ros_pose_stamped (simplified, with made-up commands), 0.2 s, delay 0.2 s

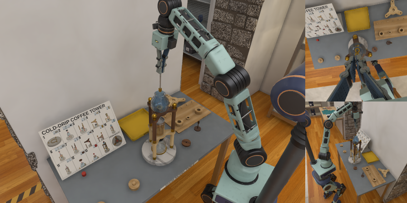R 490 -33 1349, 14 -4 -99, -24 -97 0, 5. Base. Camera 62 721 1846, 42 -66 -62, -85 -53 -1
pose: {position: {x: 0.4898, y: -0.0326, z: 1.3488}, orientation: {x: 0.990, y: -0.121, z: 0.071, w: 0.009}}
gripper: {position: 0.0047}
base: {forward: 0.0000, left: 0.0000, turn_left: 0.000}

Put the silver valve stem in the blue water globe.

pose: {position: {x: 0.4914, y: -0.0324, z: 1.3230}, orientation: {x: 0.990, y: -0.121, z: 0.071, w: 0.010}}
gripper: {position: 0.0000}
base: {forward: 0.0001, left: 0.0000, turn_left: 0.000}
